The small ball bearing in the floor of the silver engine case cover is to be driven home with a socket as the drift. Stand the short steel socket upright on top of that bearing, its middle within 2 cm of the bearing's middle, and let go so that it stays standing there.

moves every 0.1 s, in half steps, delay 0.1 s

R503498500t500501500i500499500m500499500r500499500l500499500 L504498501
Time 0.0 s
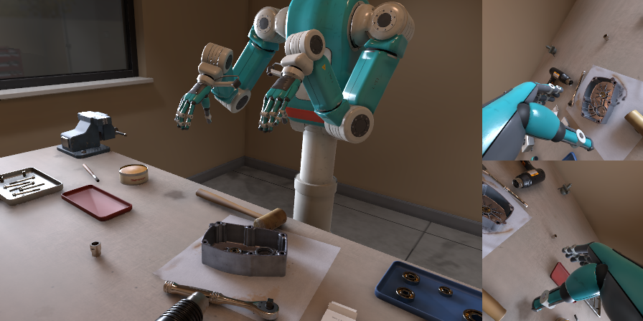C519 R475550457500600500437500422064t510492581i514569582m503570583r492570580l481569568e495543515 L516541425500600500563500578064t510508581i514431582m503430583r492430580l481431568e561545449

R496496492t500512501i500488501m500488500r500488500l500491504 L504494491
R484494481496502502500t500514501i500487501 L506486475e485492494
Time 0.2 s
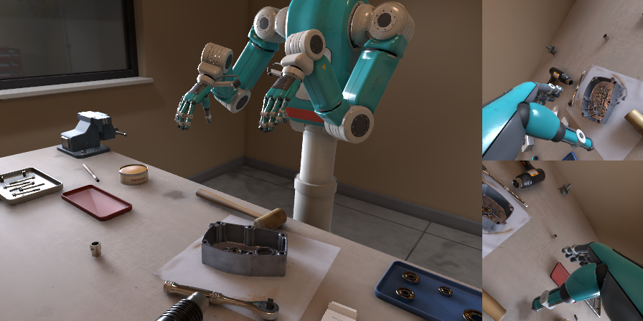C519 R475550456500600500437500422064t510493582i514568582m503569583r492569580l482567568e495543515 L516541424500600500563500578064t510508581i514431582m503430583r492430580l481431568e561545449

R466490462492506501500t500512500i500488500m500488500r500489500l500492503 L510480457e472488497
R448484443486510502500t500505500i500499500m500499500l501495501 L513474447e464482495
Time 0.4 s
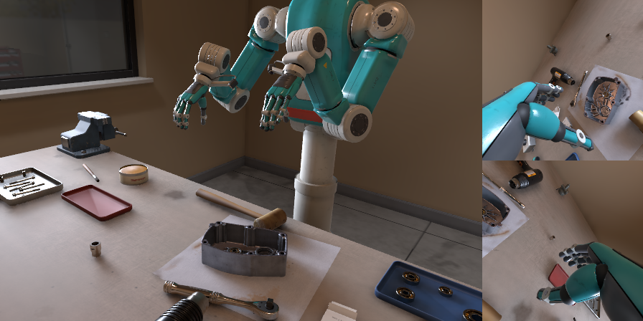C519 R471549452500600497436498423042t510505582i514556583m503558583r492558580l481560571e493542511 L517539420500600500563500578064t510508581i514431582m503430583r492430580l481431568e558544449

R437480430480512503500t502524495i500488498m500493499r500495500l500495501 L513468437e457474487
R433478427478514503500t501512499i500495500m500497500r500497500l500497500 L513464432e457466477
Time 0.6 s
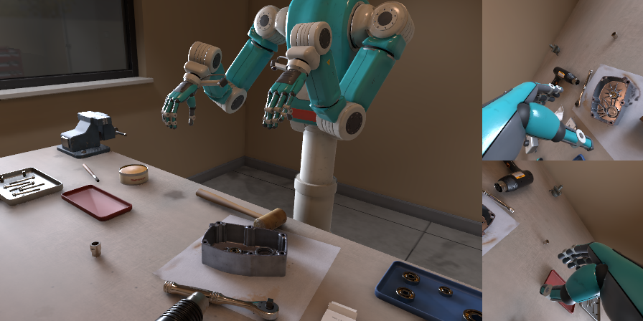C519 R464547445499600491433492427035t510511582i514554583m503557583r492556580l482557572e491541505 L518535413500600500563500578064t510508581i514431582m503430583r492430580l481431568e553542447

R431478425476516505500t502528490i500484497m500489498 L516462429e462462464
R433478427476518505500t499488501i500504500m500500501 L517460425e473460450
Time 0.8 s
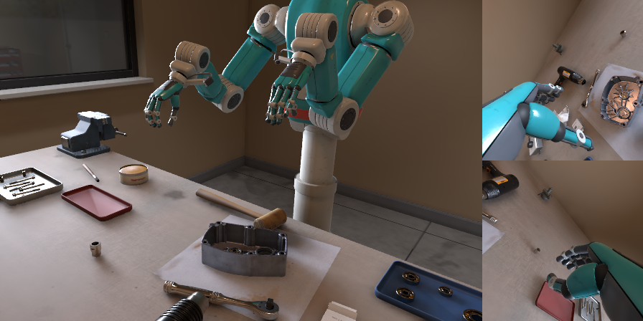C519 R456545437497598483429486431016t511524580i514547582m503552582r492554580l482555572e489538499 L519532405500600500563500578064t510508581i514431582m503430583r492430580l481431568e549538444

R433478427475518504500m500501500 L515460424e487458438
R432478424475516504500i500509501m500504501 L517460425e506460429
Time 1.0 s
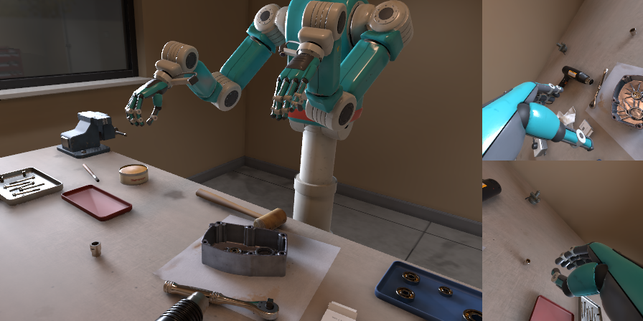C519 R449543428495597475424480438024t510517581i514550582m503552583r492554580l482555572e487535492 L520527397500600500563500578064t510508581i514431582m503430583r492430580l481431568e548533438

R434478425476514505500 L516464429e520462427
R434478428479514504500 L515466436e526462432
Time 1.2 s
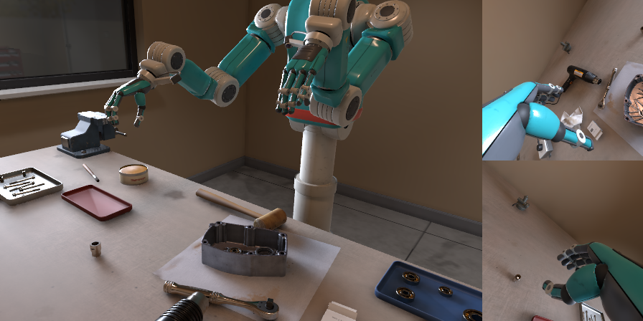C519 R441541420492594467422474444034t510509582i514553583m503553583r492554580l482555572e486530485 L521524389500600500563500578064t510508581i514431582m503430583r492430580l481431568e550529430

R445480441485512504500 L513470447e527464445
R461486458490508503500 L511476456e523468457
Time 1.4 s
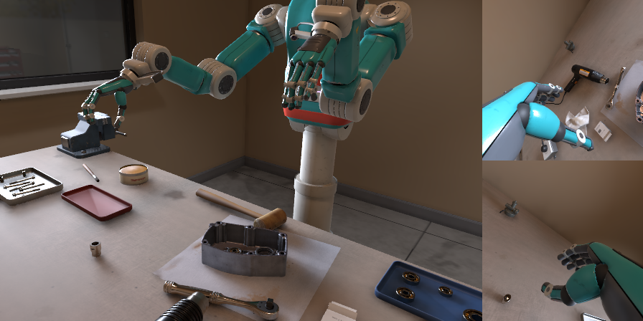C519 R434539413490592462420470449035t510508582i514553583m503553583r492554580l482555572e484523478 L522520383500600500563500578064t510508581i514431582m503430583r492430580l481431568e552525424

R478490479493504502500 L508484473e516478472
R494494495 L504492491
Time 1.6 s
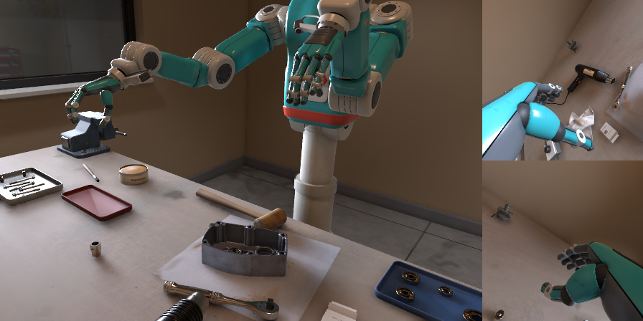C519 R431538409489591460419468451035t510508582i514553583m503553583r492554580l482555572e484518475 L523519379500600500563500578064t510508581i514431582m503430583r492430580l481431568e554523421

hold
hold
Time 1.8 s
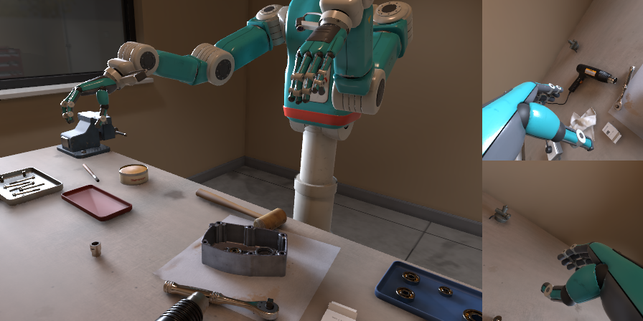C519 R431538409488591460419468451035t510508582i514553583m503553583r492554580l482555572e484518475 L523518379500600500563500578064t510508581i514431582m503430583r492430580l481431568e555523420

hold
hold
L503500502
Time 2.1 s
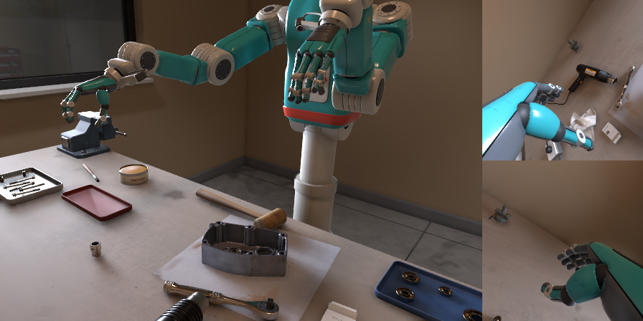C519 R431538409488591460419468451035t510508582i514553583m503553583r492554580l482555572e484518475 L523519379500600500563500578064t510508581i514431582m503430583r492430580l481431568e555523420

L505500504
L504498505
L504498505
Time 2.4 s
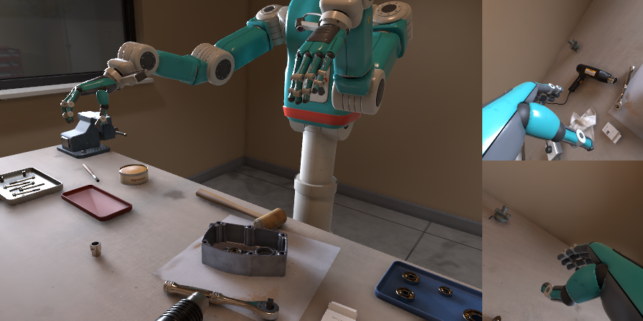C519 R431538409488591460419468451035t510508582i514553583m503553583r492554580l482555572e484518475 L523519379500600500563500578064t510508581i514431582m503430583r492430580l481431568e555523420

hold
hold
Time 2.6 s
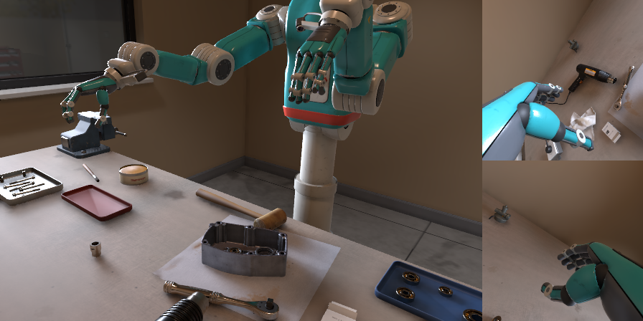C519 R431538409488591460419468451035t510508582i514553583m503553583r492554580l482555572e484518475 L523519379500600500563500578064t510508581i514431582m503430583r492430580l481431568e555523420

hold
R506502505 L502504501
R506510505e502506494 L502512501e500510497
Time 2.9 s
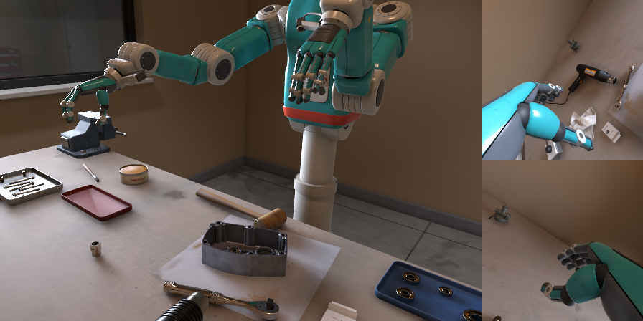C519 R431538409488591460419468451035t510508582i514553583m503553583r492554580l482555572e484518475 L523519379500600500563500578064t510508581i514431582m503430583r492430580l481431568e555523420

R506522505e500520493 L503522502e501522496
R504534505e499532494 L503532502e502534494
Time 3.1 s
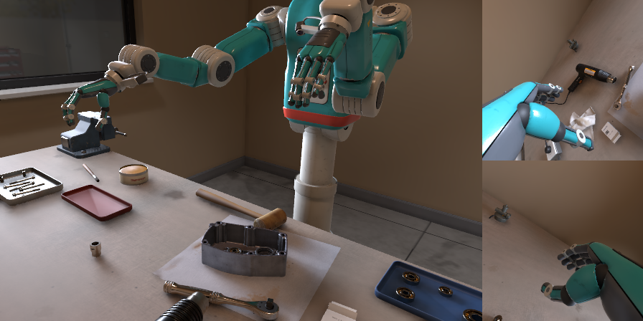C519 R431541409488591460419468451035t510508582i514553583m503553583r492554580l482555572e484521474 L523521379500600500563500578064t510508581i514431582m503430583r492430580l481431568e555526420

R504542505e499538494 L502542504e501542496
R505550504e502542494 L502552504e503548500
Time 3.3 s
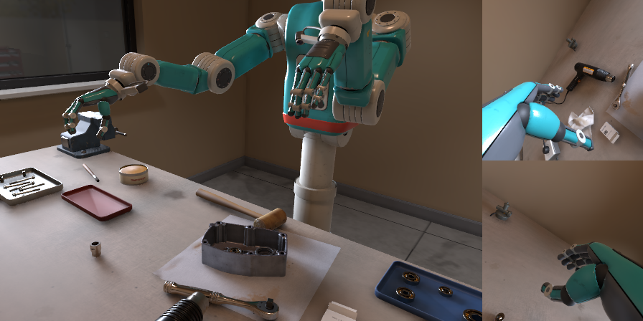C519 R431546409488591460419468451035t510508582i514553583m503553583r492554580l482555572e484525474 L523526379500600500563500578064t510508581i514431582m503430583r492430580l481431568e555530420

R505552504e502540494 L502552504e503548500
R505546506e499540494 L503546502e501544498
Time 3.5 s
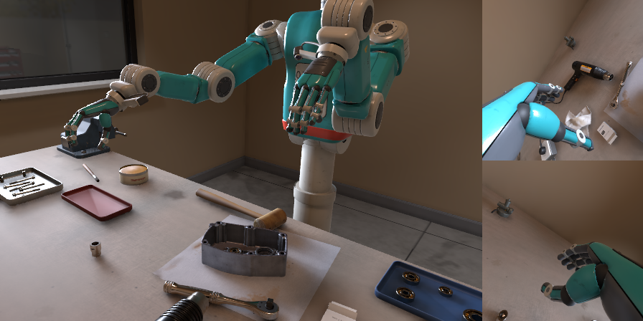C519 R431550409488591460419468451035t510508582i514553583m503553583r492554580l482555572e484528474 L523531379500600500563500578064t510508581i514431582m503430583r492430580l481431568e556533420

R505540506e498538496 L502542501e500540497
R504536505e499536494 L502538501e499538494
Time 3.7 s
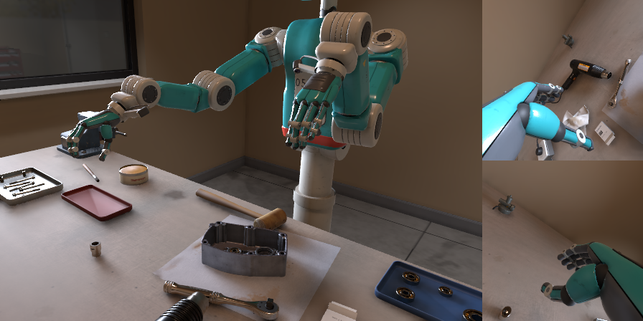C519 R431556409488591460419468451035t510508582i514553583m503553583r492554580l482555572e484536474 L523537379500600500563500578064t510508581i514431582m503430583r492430580l481431568e556541420

R505538504e499538494 L502540504e499540494
R505540504e499540494 L503542502e500542497
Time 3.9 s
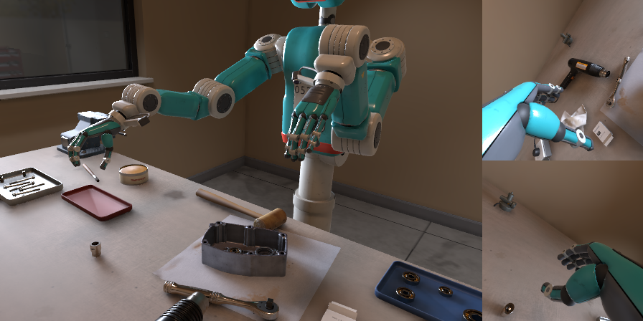C519 R431560409488591460419468451035t510508582i514553583m503553583r492554580l482555572e484540474 L523541379500600500563500578064t510508581i514431582m503430583r492430580l481431568e556545419

R505540504e498540496 L503540502e498540496
R505540504e498540496 L503540502e498540496
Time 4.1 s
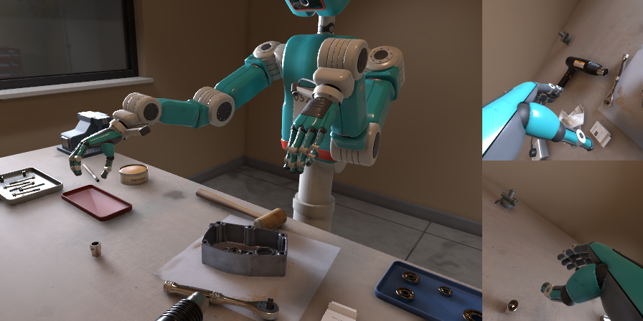C519 R431565409488591460419468451035t510508582i514553583m503553583r492554580l482555572e484545474 L523545379500600500563500578064t510508581i514431582m503430583r492430580l481431568e556550419

R504538505e498540496 L500540503e499540494
R504538505e499540494 L500540503e499540494
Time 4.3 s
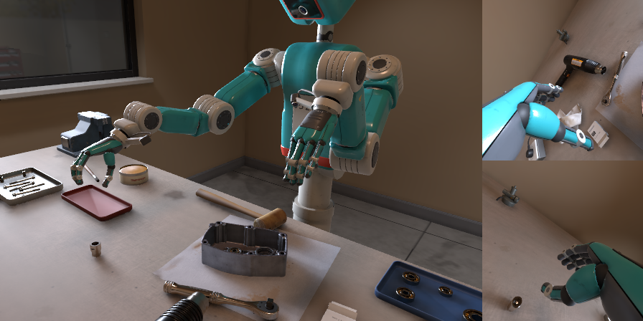C519 R431569409488591460419468451035t510508582i514553583m503553583r492554580l482555572e484550474 L523550379500600500563500578064t510508581i514431582m503430583r492430580l481431568e556555419

R505540504e499540494 L503540502e498540496
R505540504e499540494 L503540502e498540496
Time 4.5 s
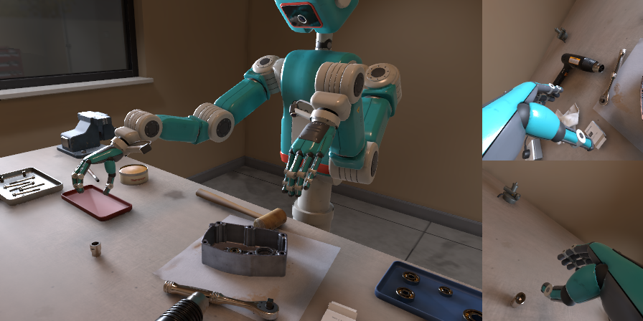C519 R431574409488591460419468451035t510508582i514553583m503553583r492554580l482555572e484555474 L523554379500600500563500578064t510508581i514431582m503430583r492430580l481431568e556559419

R504538505e498540496 L502538501e498540496
R504538505e498540496 L500540503e499540494
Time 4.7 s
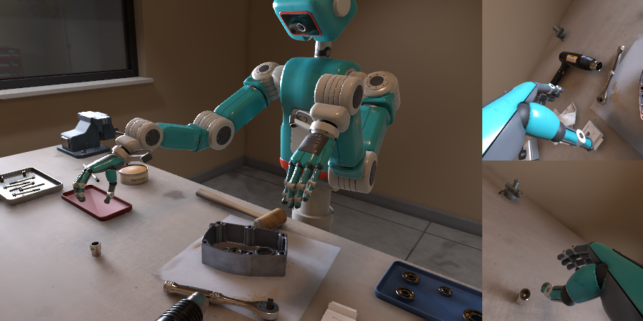C519 R431578409488591460419468451035t510508582i514553583m503553583r492554580l482555572e484560474 L523559379500600500563500578064t510508581i514431582m503430583r492430580l481431568e556564418

R504540505e499540494 L502542504e499542494
R505540504e499540494 L503540502e499540494
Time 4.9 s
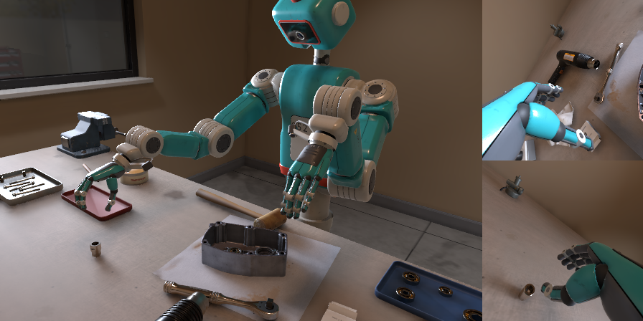C519 R431583409488591460419468451035t510508582i514553583m503553583r492554580l482555572e484565474 L523563379500600500563500578064t510508581i514431582m503430583r492430580l481431568e556568418

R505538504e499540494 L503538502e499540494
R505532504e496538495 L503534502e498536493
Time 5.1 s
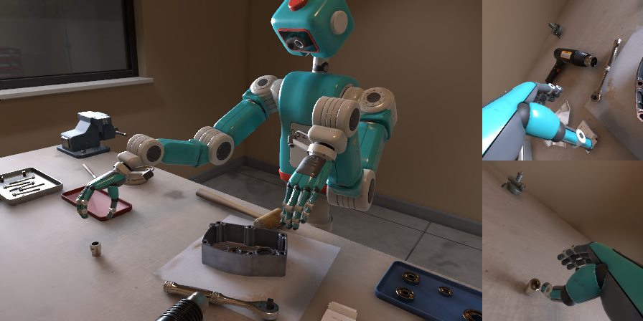C519 R431587409488591460419468451035t510508582i514553583m503553583r492554580l482555572e484570474 L523567379500600500563500578064t510508581i514431582m503430583r492430580l481431568e556573417

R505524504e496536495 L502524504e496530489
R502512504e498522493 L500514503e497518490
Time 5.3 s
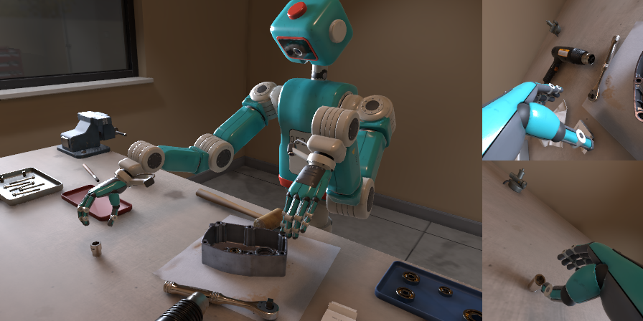C519 R431590409488591460419468451035t510508582i514553583m503553583r492554580l482555572e484575474 L523570379500600500563500578064t510508581i514431582m503430583r492430580l481431568e556576417

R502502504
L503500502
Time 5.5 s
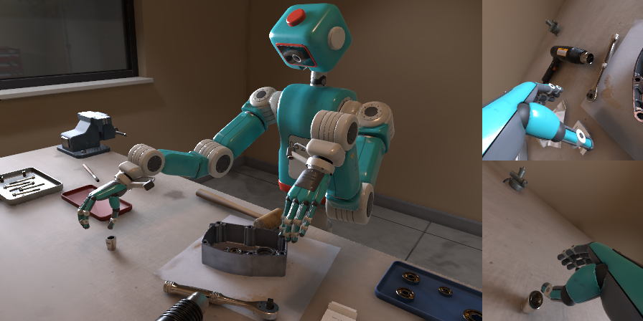C519 R431590409488591460419468451035t510508582i514553583m503553583r492554580l482555572e484576473 L523571379500600500563500578064t510508581i514431582m503430583r492430580l481431568e556577416

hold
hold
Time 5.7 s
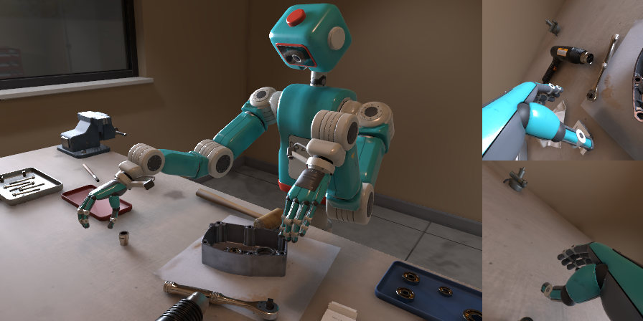C519 R431590409488591460419468451035t510508582i514553583m503553583r492554580l482555572e484576473 L523571379500600500563500578064t510508581i514431582m503430583r492430580l481431568e556577416

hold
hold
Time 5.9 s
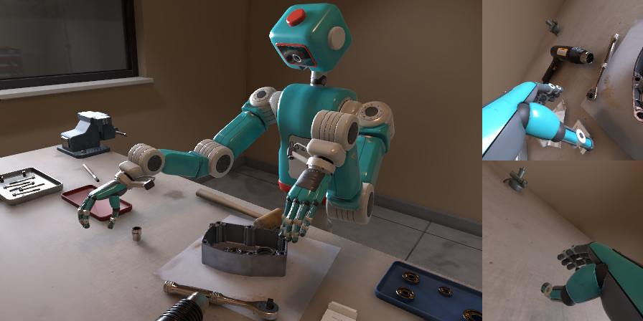C519 R431590409488591460419468451035t510508582i514553583m503553583r492554580l482555572e484576473 L523571379500600500563500578064t510508581i514431582m503430583r492430580l481431568e556577416

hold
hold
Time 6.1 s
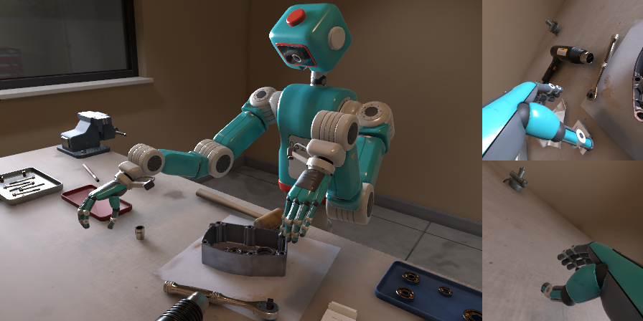C519 R431590409488591460419468451035t510508582i514553583m503553583r492554580l482555572e484576473 L523571379500600500563500578064t510508581i514431582m503430583r492430580l481431568e556577416

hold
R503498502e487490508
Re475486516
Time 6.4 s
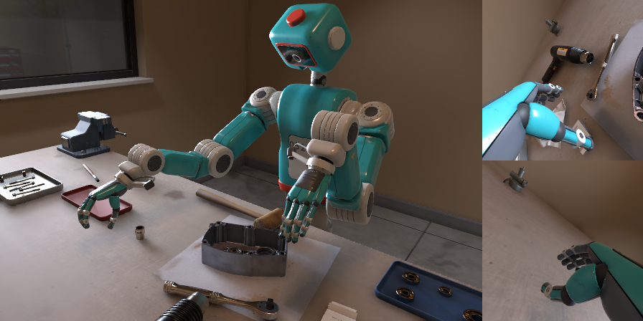C519 R431590409488591460419468451035t510508582i514553583m503553583r492554580l482555572e484576473 L523571379500600500563500578064t510508581i514431582m503430583r492430580l481431568e556577416

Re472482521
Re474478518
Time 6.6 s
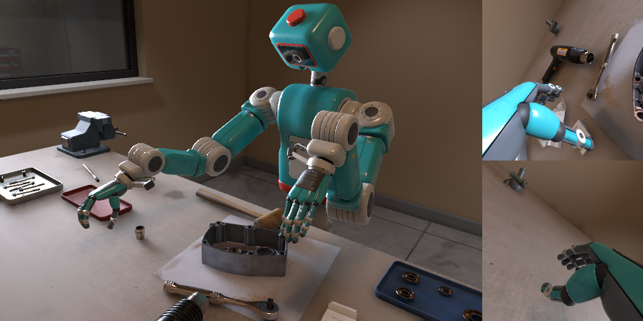C519 R431590409488591460419468451035t510508582i514553583m503553583r492554580l482555572e480575477 L523571379500600500563500578064t510508581i514431582m503430583r492430580l481431568e556577416

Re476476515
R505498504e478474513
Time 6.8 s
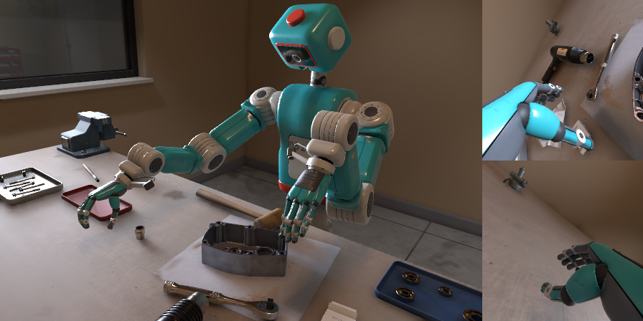C519 R431590409488591460419468451035t510508582i514553583m503553583r492554580l482555572e477573479 L523571379500600500563500578064t510508581i514431582m503430583r492430580l481431568e556577416

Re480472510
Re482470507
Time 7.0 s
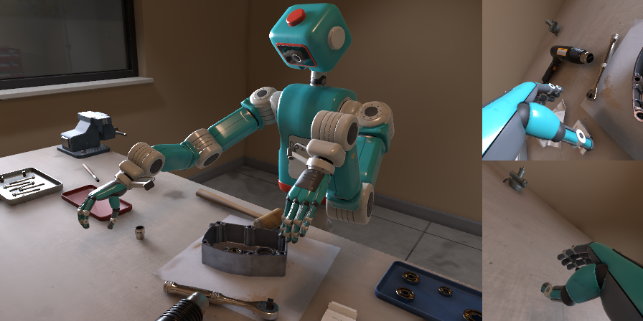C519 R431590409488591460419468451035t510508582i514553583m503553583r492554580l482555572e476571480 L523571379500600500563500578064t510508581i514431582m503430583r492430580l481431568e556577416

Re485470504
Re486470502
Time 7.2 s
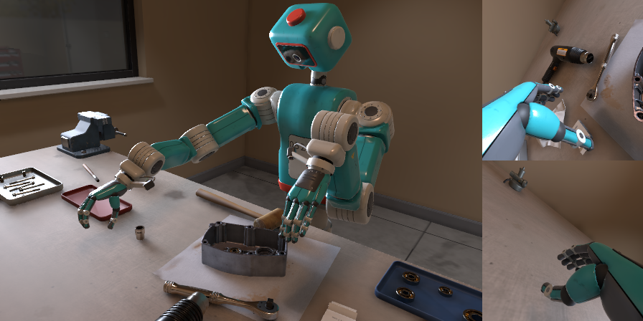C519 R431590409488591460419468451035t510508582i514553583m503553583r492554580l482555572e473567482 L523571379500600500563500578064t510508581i514431582m503430583r492430580l481431568e556577416

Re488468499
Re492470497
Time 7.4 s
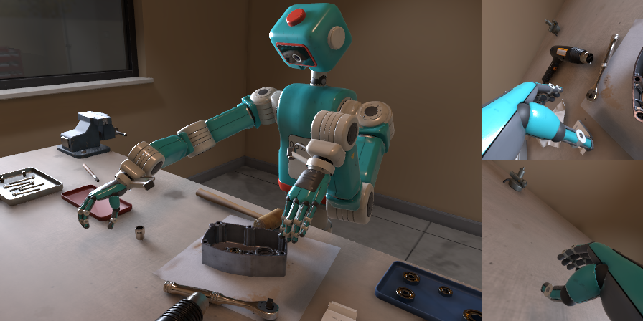C519 R431590409488591460419468451035t510508582i514553583m503553583r492554580l482555572e471564483 L523571379500600500563500578064t510508581i514431582m503430583r492430580l481431568e556577416

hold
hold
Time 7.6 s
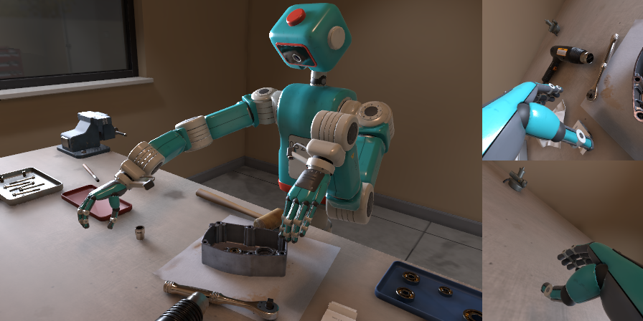C519 R431590409488591460419468451035t510508582i514553583m503553583r492554580l482555572e470562483 L523571379500600500563500578064t510508581i514431582m503430583r492430580l481431568e556577416

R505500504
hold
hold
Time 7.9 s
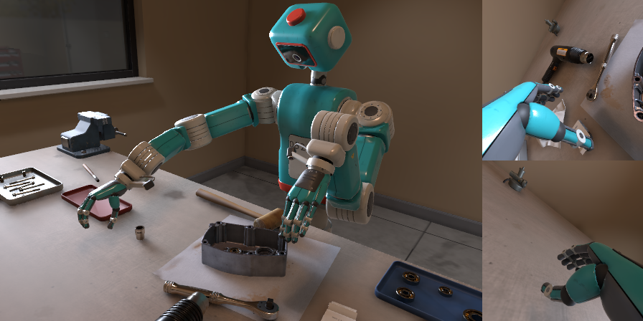C519 R431590409488591460419468451035t510508582i514553583m503553583r492554580l482555572e470562483 L523571379500600500563500578064t510508581i514431582m503430583r492430580l481431568e556577416

R514494511506498499500
R524490518511498498500
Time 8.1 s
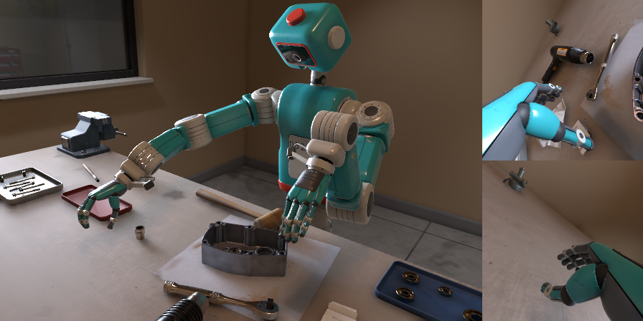C519 R432590410489591461419469450035t510508582i514553583m503553583r492554580l482555572e470562484 L523571379500600500563500578064t510508581i514431582m503430583r492430580l481431568e556577416

R531490526518496496500
R537490531525494494500
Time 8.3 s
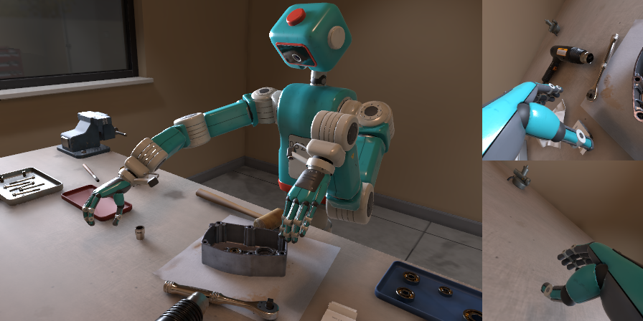C519 R435589412490594466419473448035t510508582i514553583m503553583r492554580l482555572e469561486 L523571379500600500563500578064t510508581i514431582m503430583r492430580l481431568e556577416

R539494532530492493500
R539500532533490493500
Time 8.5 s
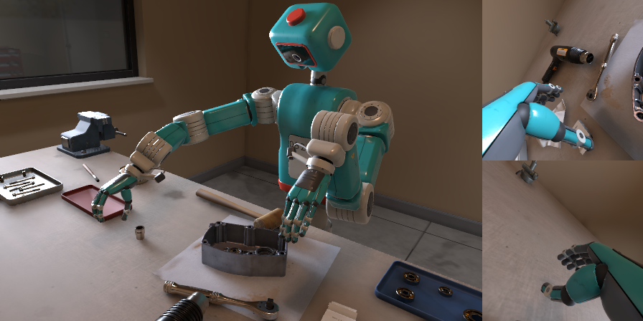C519 R439589416494597476420481443035t510508582i514553583m503553583r492554580l482555572e468559488 L523571379500600500563500578064t510508581i514431582m503430583r492430580l481431568e556577416

R539506532532492494500
R537510531529492495500
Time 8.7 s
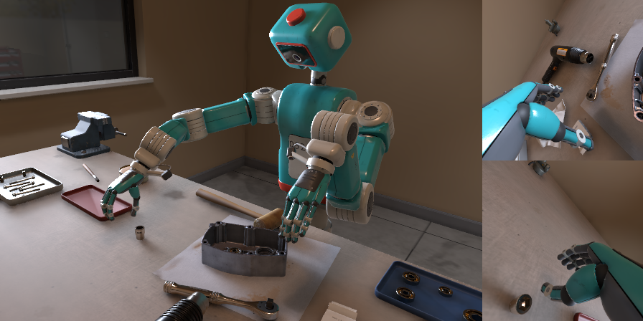C519 R442589419496599488422490439035t510508582i514553583m503553583r492554580l482555572e468558489 L523571379500600500563500578064t510508581i514431582m503430583r492430580l481431568e556577416

R531512526522494494500
R524510521514496495500e498494499
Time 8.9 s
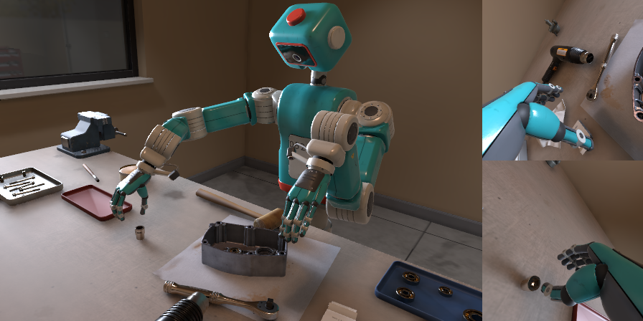C519 R446591422499600497423497436035t510508582i514553583m503553583r492554580l482555572e467558489 L523571379500600500563500578064t510508581i514431582m503430583r492430580l481431568e556577416

R516506512507498498500
R506500505503500500500
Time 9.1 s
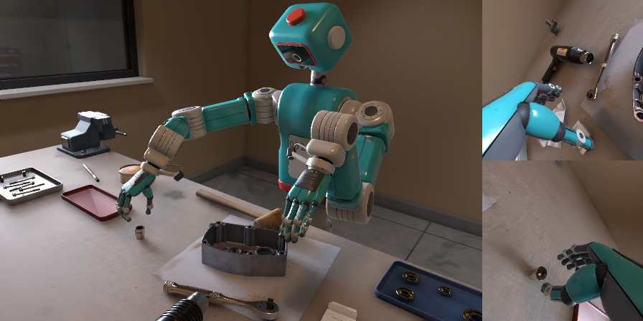C519 R447592424500600499424499435035t510508582i514553583m503553583r492554580l482555572e467557490 L523571379500600500563500578064t510508581i514431582m503430583r492430580l481431568e556577416

hold
hold
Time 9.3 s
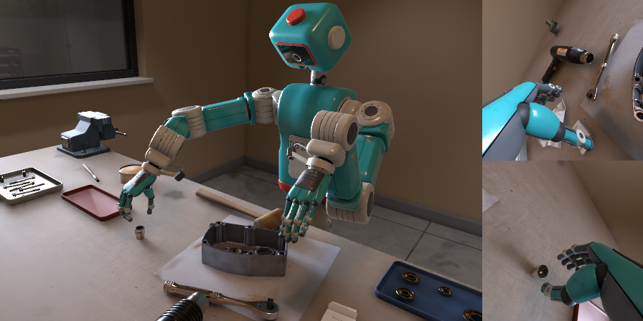C519 R447592423500600500424500435035t510508582i514553583m503553583r492554580l482555572e467557490 L523571379500600500563500578064t510508581i514431582m503430583r492430580l481431568e556577416

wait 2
R505498504
R506498505
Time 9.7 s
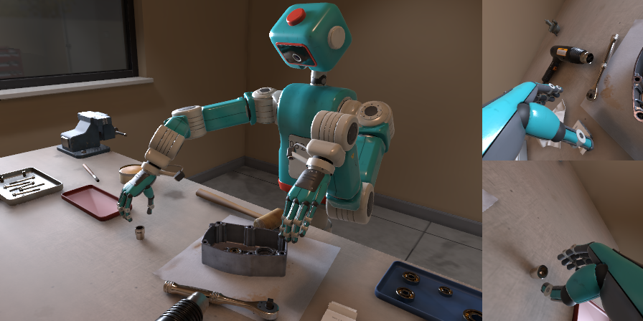C519 R447592424500600500424500436035t510508582i514553583m503553583r492554580l482555572e467557490 L523571379500600500563500578064t510508581i514431582m503430583r492430580l481431568e556577416

hold
R503498502
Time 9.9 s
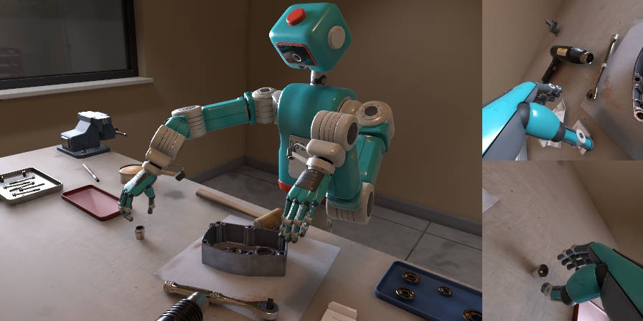C519 R448592424500600500424500436035t510508582i514553583m503553583r492554580l482555572e467557490 L523571379500600500563500578064t510508581i514431582m503430583r492430580l481431568e556577416

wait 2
R504512501
R503526500
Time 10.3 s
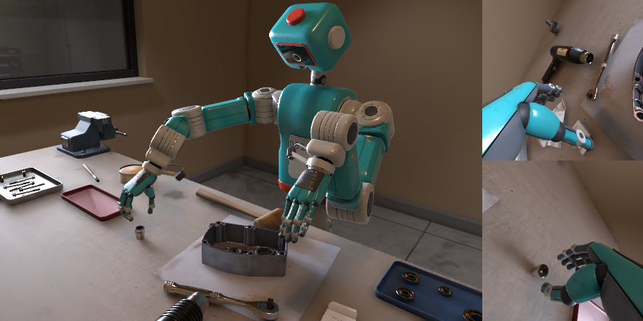C519 R448592424500600500424500436035t510508582i514553583m503553583r492554580l482555572e467558490 L523571379500600500563500578064t510508581i514431582m503430583r492430580l481431568e556577416

R502536501
R502538501t500505501i500495500m500495500r500495500l500494500
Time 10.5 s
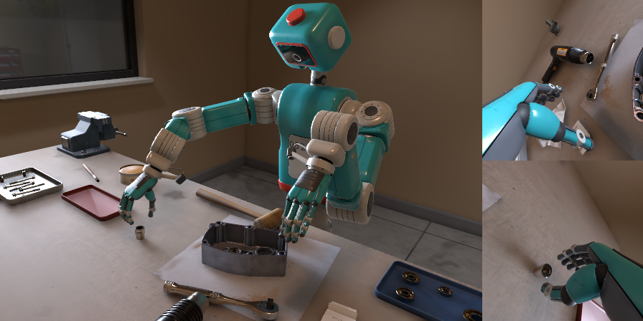C519 R448595423500600500424500435035t510508582i514553583m503553583r492554580l482555572e467559490 L523571379500600500563500578064t510508581i514431582m503430583r492430580l481431568e556577416

R503532502
R503520502t500505500i500495500m500495500r500495500l500494500
